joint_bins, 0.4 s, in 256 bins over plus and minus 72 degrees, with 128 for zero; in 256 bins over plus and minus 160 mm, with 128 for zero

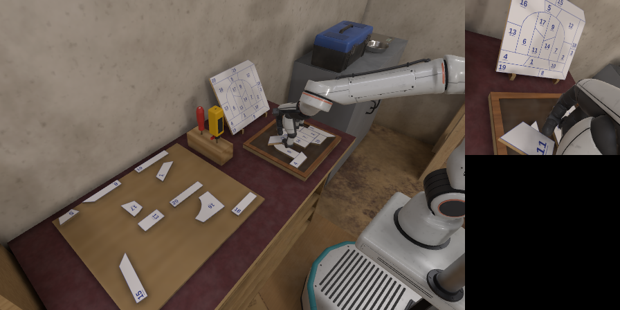R joints -27 0 113 -56 62 64, 571 147 107, 1 3 -100, 83 -56 -1, 19, tips 24 38 155, 25 93 157, 9 64 89, -14 60 80, -31 59 72. Torso joints 408. Base. Camera 119 822 744, 54 -50 -67, -67 -74 1

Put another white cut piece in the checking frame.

131 129 128 120 146 146 7 128 128 128 128 128 128 128 128 128 128 128 128 128 128 128 128 128 128 128
